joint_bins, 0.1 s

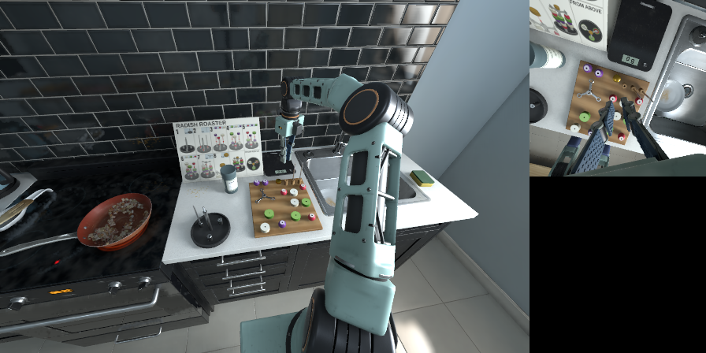R joints 29 47 44 66 -31 77 -21, 633 -61 199, 0 1 -100, 54 -84 -1, 18. Torso joints 441. Base. Camera 3 123 670, 74 -11 -67, -14 -99 0

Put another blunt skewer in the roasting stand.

128 133 126 119 127 131 122 33 128 128 128 128
